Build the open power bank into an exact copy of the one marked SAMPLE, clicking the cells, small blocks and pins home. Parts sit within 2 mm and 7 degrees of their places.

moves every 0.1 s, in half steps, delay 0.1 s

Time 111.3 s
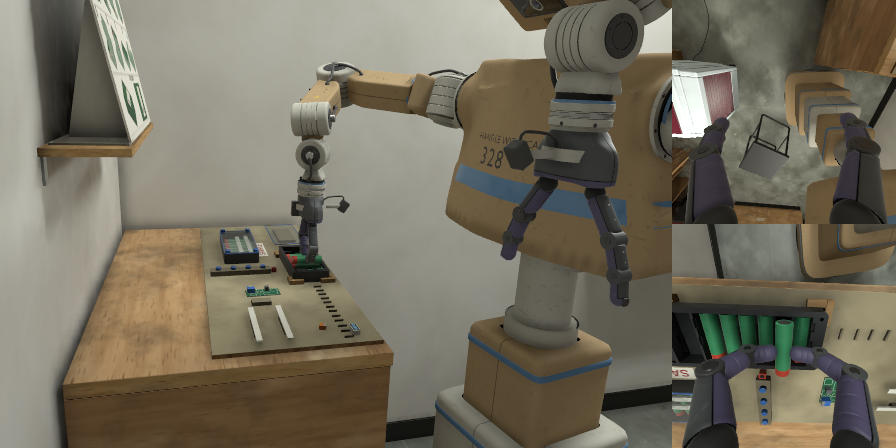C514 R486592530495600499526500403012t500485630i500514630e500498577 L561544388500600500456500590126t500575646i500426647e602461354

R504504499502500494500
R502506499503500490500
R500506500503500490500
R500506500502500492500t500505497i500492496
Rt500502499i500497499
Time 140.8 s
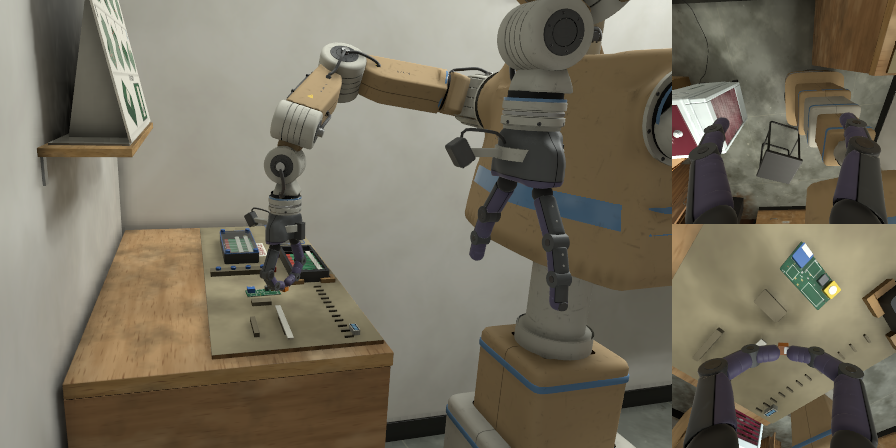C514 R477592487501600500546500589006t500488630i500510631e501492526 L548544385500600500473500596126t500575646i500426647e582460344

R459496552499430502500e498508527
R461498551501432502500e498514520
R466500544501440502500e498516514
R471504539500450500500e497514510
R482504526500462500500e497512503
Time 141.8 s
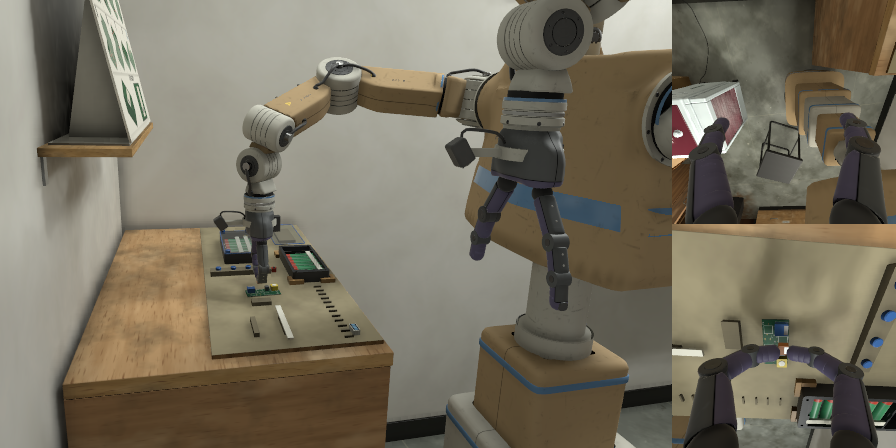C514 R464595503500600501471499596006t500488630i500510631e500498534 L548544385500600500473500596126t500575646i500426647e582460344

hold
hold
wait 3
R504498499
hold
hold
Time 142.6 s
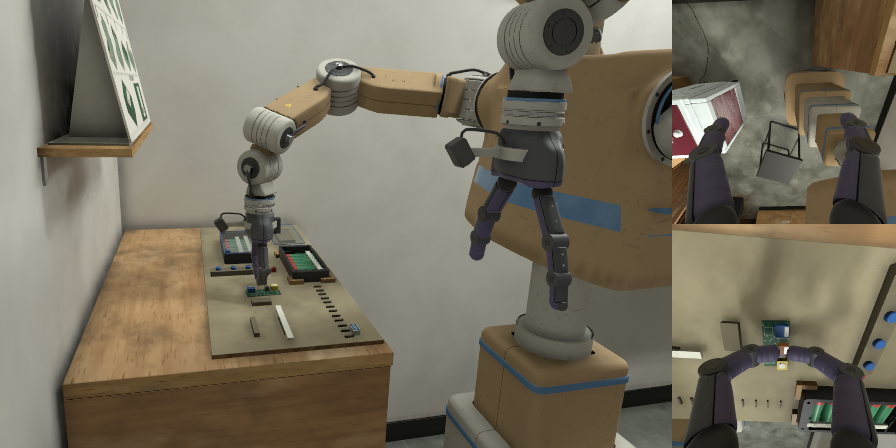C514 R464596503500600500471499596006t500488630i500510631e500499535 L548544385500600500473500596126t500575646i500426647e582460344

hold
R504502501499498498500t500509495i500487493
R503508503499496498500t500513491i500481488
R501510502
R502510501t500514491i500480487
R502510501
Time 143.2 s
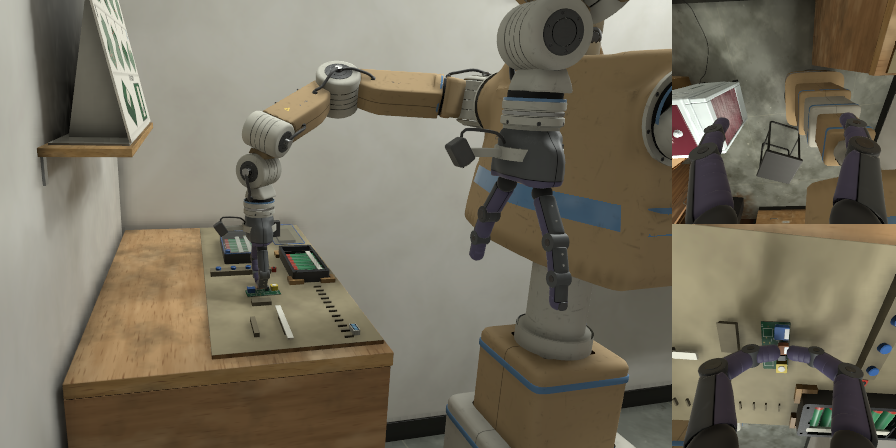C514 R464598503501600500469500595006t500488630i500511631e500500534 L548544385500600500473500596126t500575646i500426647e582460345

R502510501
R504512501
R503514503
R503514505494500498500
R503512505492500498500
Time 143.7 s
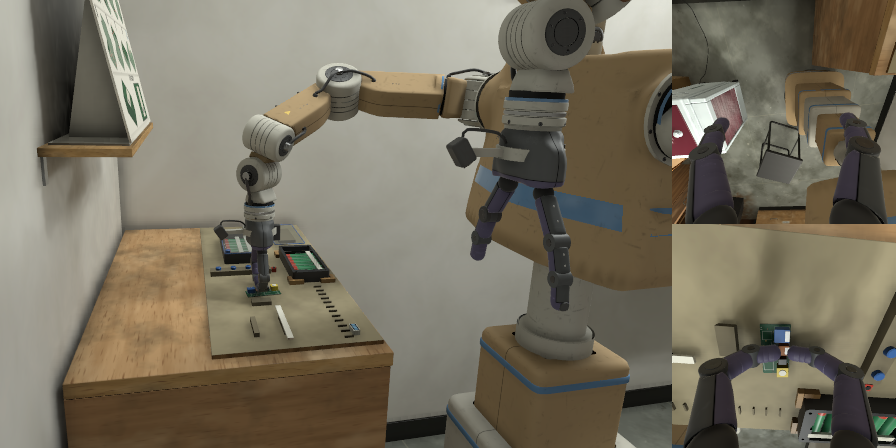C514 R464599502501600499469501595006t500488629i500511630e500501533 L548544385500600500473500596126t500575646i500426647e582460345

R503512503504500501500
R503512503515500505500
R503506503510500503500
R503498503496500499500
R503492505
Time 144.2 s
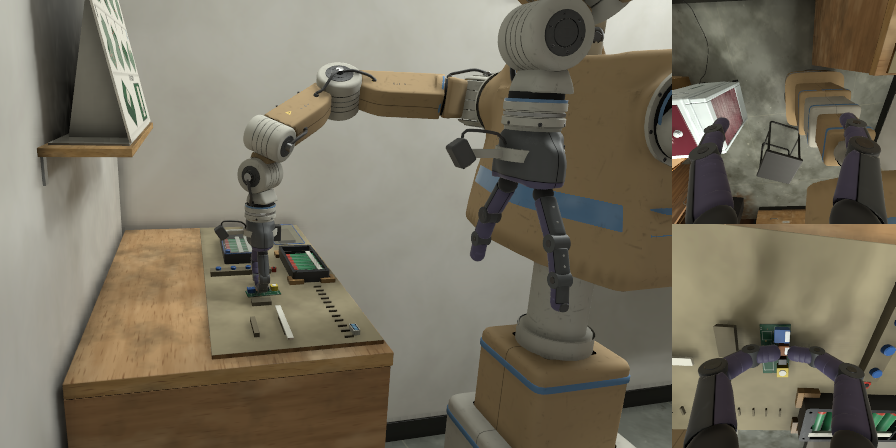C514 R464599502499600502470498595006t500488630i500511630e500501532 L548544385500600500473500596126t500575646i500426647e582461345

R503486505
R504486501
hold
Rt500513491i500479485
hold
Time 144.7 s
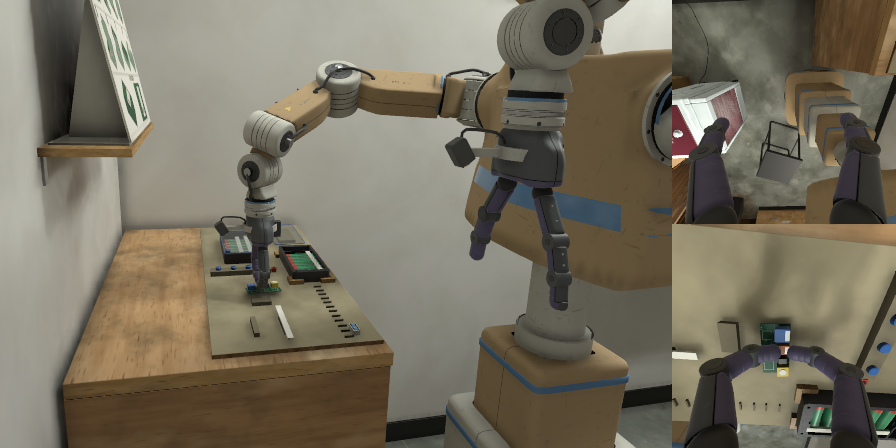C514 R464597503500600500470500595006t500489630i500511631e500500534 L548544385500600500473500596126t500575646i500426647e582460345

hold
R501502502
R502508501t500510494i500483490
R504506501t500503498i500494497
Rt500499500i500501500
Rt500497500i500504500
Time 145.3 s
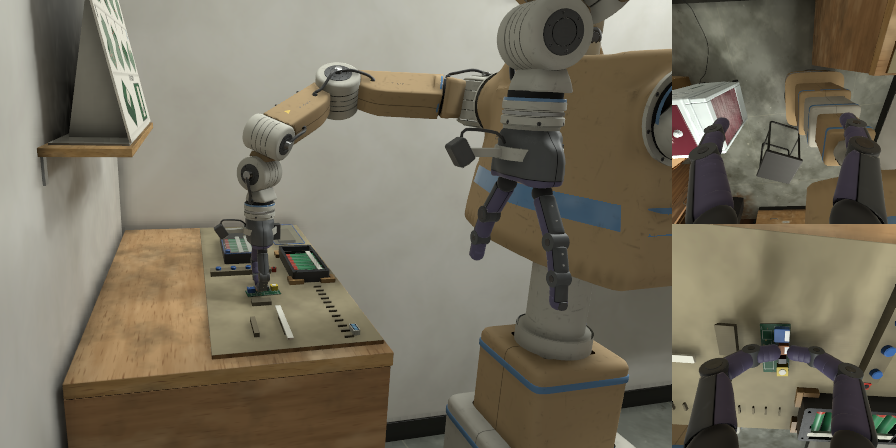C514 R464599503500600500470500595006t500488631i500511631e500501534 L548544385500600500473500596126t500575646i500426647e582460344

Rt500496500i500505500
Rt500497500
Ri500502500
hold
R502496501t500495500i500505500
R502488501t500491500i500509499
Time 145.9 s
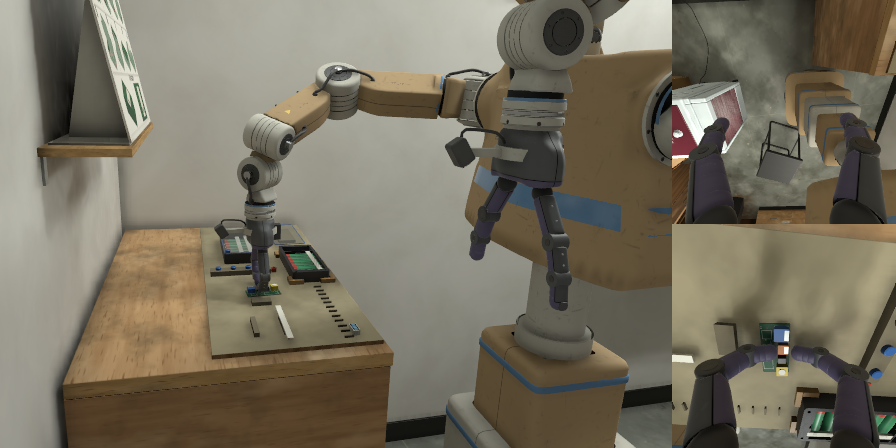C514 R464599503500600500470500595014t500484630i500515631e500501534 L548544385500600500473500596126t500575646i500426647e582460344

R505476497
R521466486
R541462469
R564468448501502498500
R582478431
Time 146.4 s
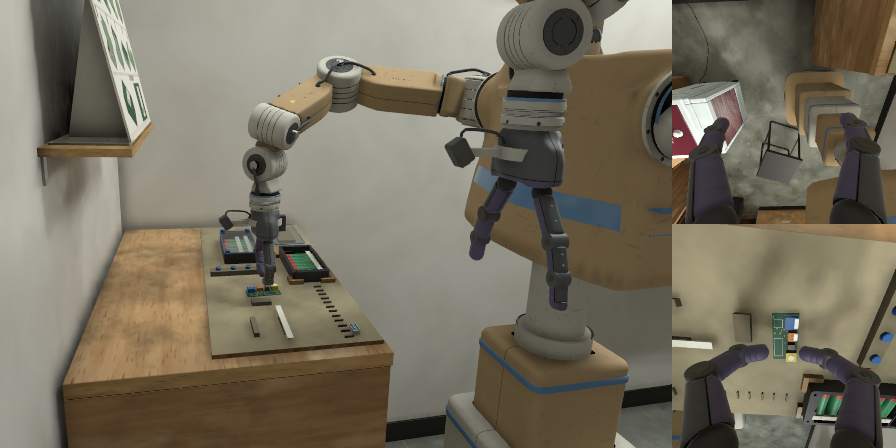C514 R467594501500600500470500595031t500476630i500524630e501497535 L548544385500600500473500596126t500575646i500426647e582460344

R588488424
R590494425
R590498425498502499500
R587498426
R584498430499502498500
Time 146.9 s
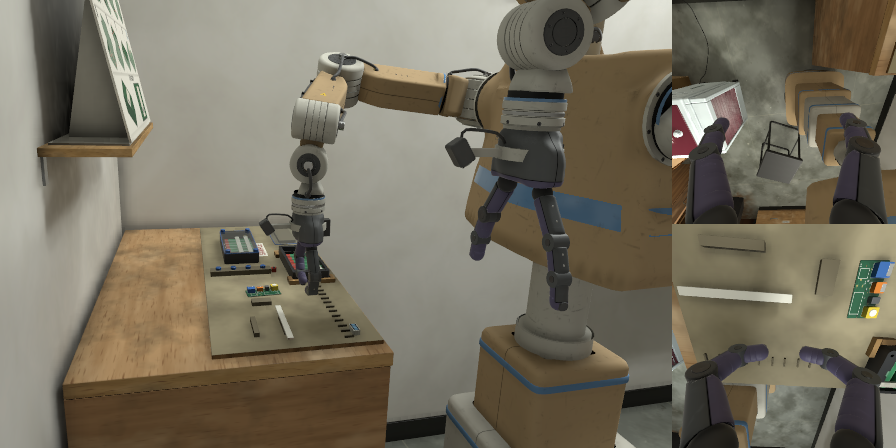C514 R491590479500600500471500596032t500475630i500524630e501496526 L548544385500600500473500596126t500575646i500426647e582460345

R581498433501502498500
R567500445
R552504459
R530510478
R516514490
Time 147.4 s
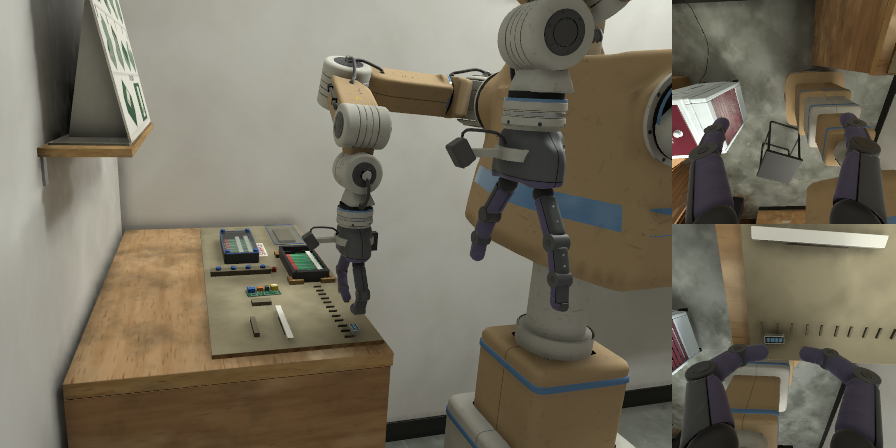C514 R508590464500600500472500596032t500475630i500524630e503498510 L548544385500600500473500596126t500575646i500426647e582460345

R504512499
R501508502
R501504502
hold
hold
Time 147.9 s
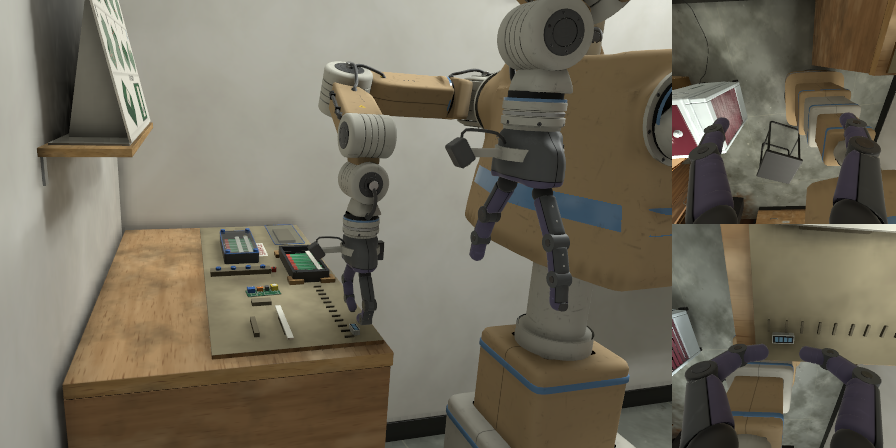C514 R511594461500600500472500596032t500475630i500524630e504500508 L548544385500600500473500596126t500575646i500426647e582460345

hold
hold
hold
R501498504
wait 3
R507494504
R517492507
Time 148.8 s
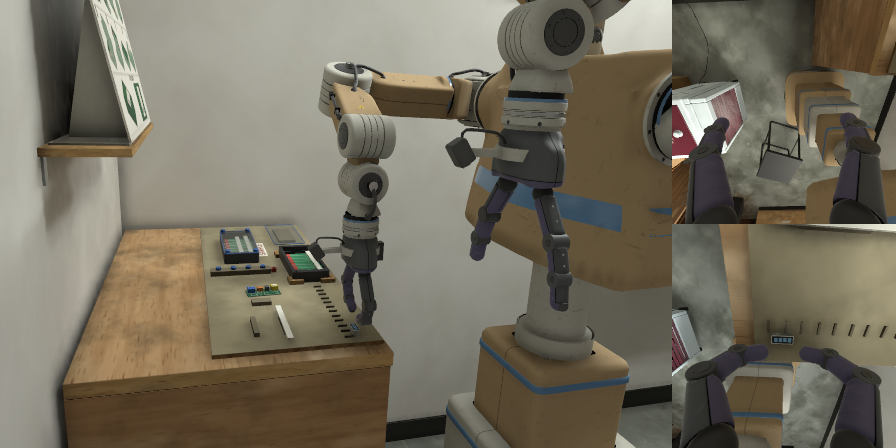C514 R511594462500600500472500596032t500475630i500524630e504500509 L548544385500600500473500596126t500575646i500426647e582460345

R534496511
R546502514500502500500
R536512513
R519520508
R507520504
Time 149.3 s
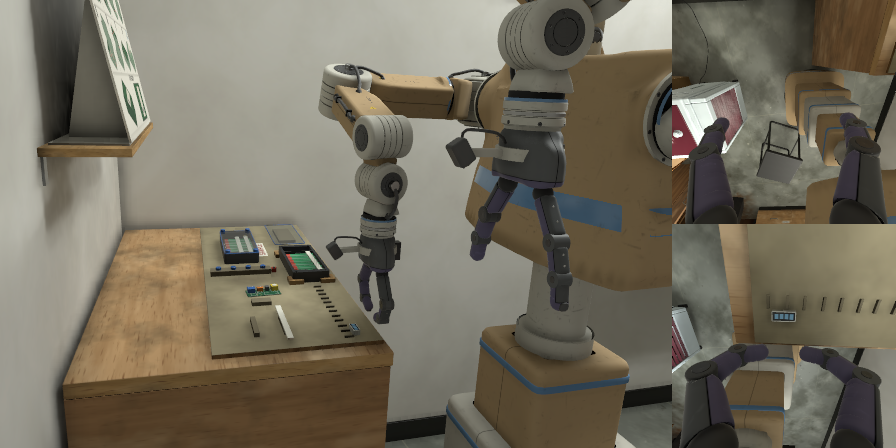C514 R519595464500600500473500596032t500475630i500524630e504502509 L548544385500600500473500596126t500575646i500426647e582460345

R503514503
R501508502
R501504502t500506500i500495500
hold
hold
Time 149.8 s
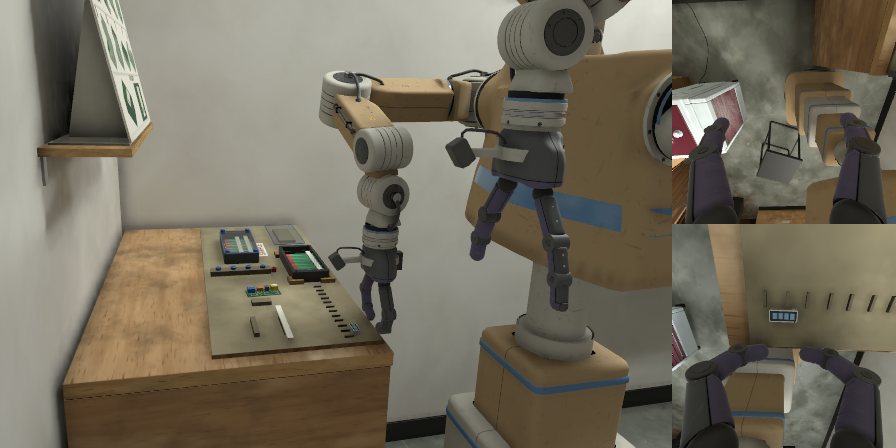C514 R520599464500600500473500596030t500476630i500524630e504505508 L548544385500600500473500596126t500575646i500426647e582460345

Rt500503499i500495500
Ri500495500
Rt500502500i500495500
Rt500502500i500495500
Rt500503500i500495500
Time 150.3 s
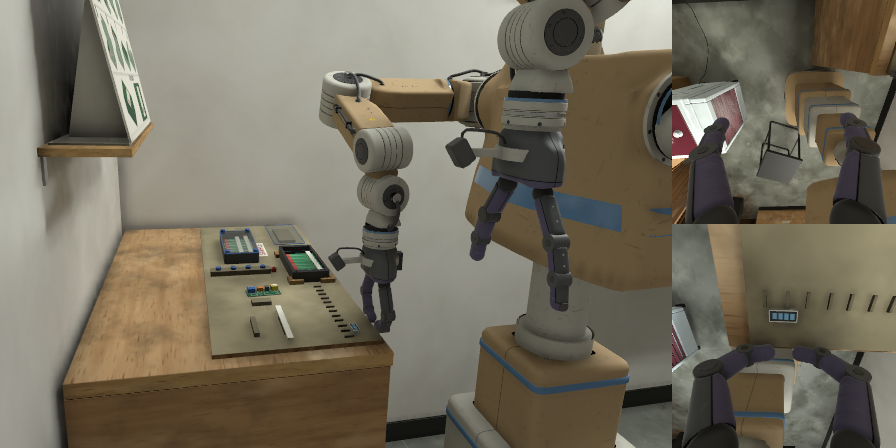C514 R520599464500600500473500596017t500483630i500516630e504505508 L548544385500600500473500596126t500575646i500426647e582460345

Rt500504500i500495500
Rt500504500i500495500
Rt500504500i500495500
Rt500504500i500495500
Rt500504500i500495500
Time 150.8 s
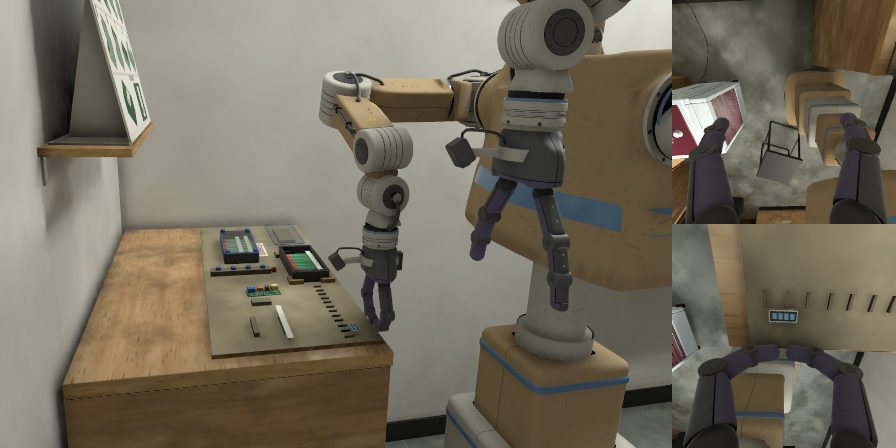C514 R520599464500600500473500596005t500488630i500509630e504505508 L548544385500600500473500596126t500575646i500426647e582460345

Rt500504500
Rt500504500
R501488502500502500500t500504500
R496478505500508500500t500501499i500496498
R483468516500522500500t500501498i500495497
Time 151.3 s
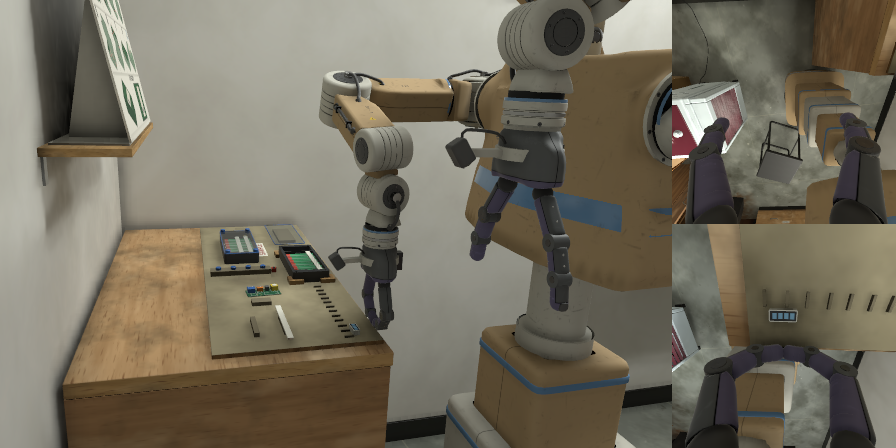C514 R520598464501600500474500596000t500492631i500506631e504504508 L548544385500600500473500596126t500575646i500426647e582460345

R467466527500538500500t500501498e489464534
R445474544500554500500i500496498e486462552
R426482557500564500500e488478565
R418490563500568500500
R418496563500570500500
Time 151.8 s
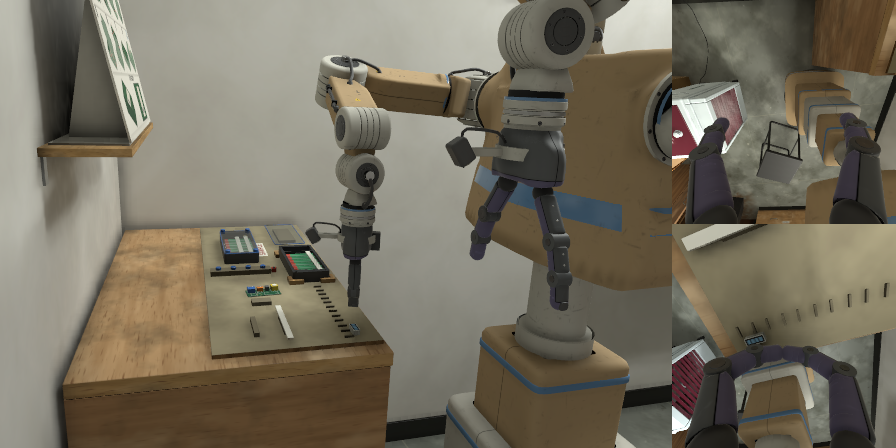C514 R508591472500600500512500599000t500492630i500505631e501497520 L548544385500600500473500596126t500575646i500426647e582460345

R421496561500568500500
R420498563502570501500i500497498
R418498563501570502500
R421498560499568502500t500501499
R429498556500562500500
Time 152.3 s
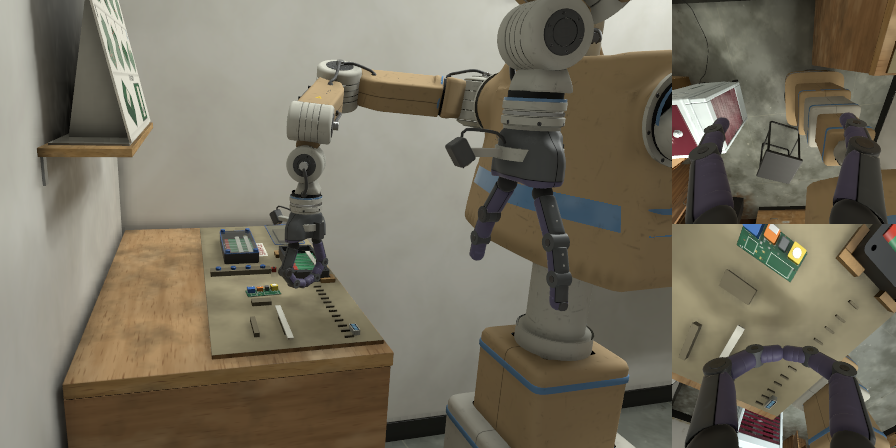C514 R485591489501600500571500571000t500492630i500505631e500499535 L548544385500600500473500596126t500575646i500426647e582461344

R440500546502552501500
R458504533501538502500
R476508518501524502500
R489510509499512502500
R499512504500504500500i500498498
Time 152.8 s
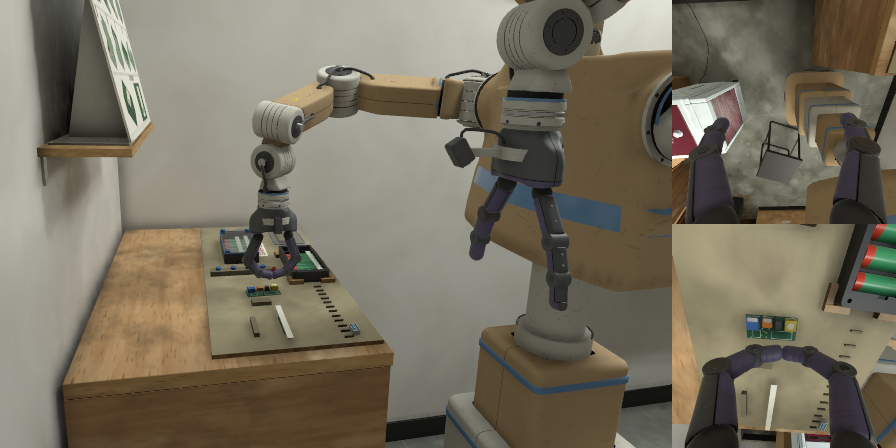C514 R471592500501600499593499536000t500491630i500504630e501501539 L548544385500600500473500596126t500575646i500426647e582461344

R502510501
R502506501t500501499
R502500501499500502500
R504498501
Ri500498499
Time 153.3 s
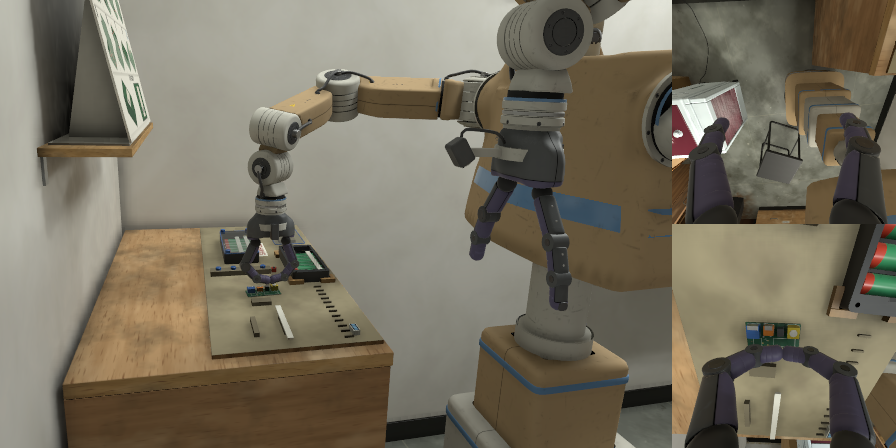C514 R470595500501600500594499533000t500491630i500505630e501503539 L548544385500600500473500596126t500575646i500426647e582461345

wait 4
R502496499
hold
hold
R504498501
hold
R504494501500498500500t500500499i500500499
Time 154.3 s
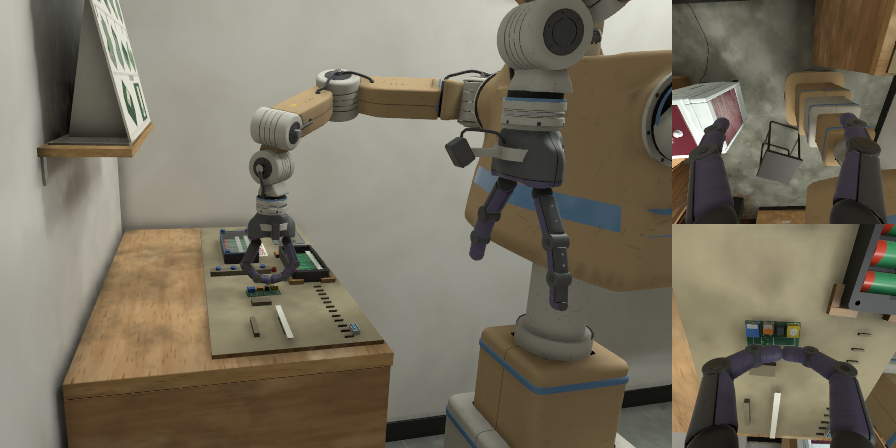C514 R470595500500600499594500533000t500491630i500505630e501503539 L548544385500600500473500596126t500575646i500426647e582461345

R504488499500492500500t500493501i500508501
R514482490500482500500t500486501i500517501
R525478478500470500500t500485501i500519501
R540480464500458500500
R553484451500448500500e498480472
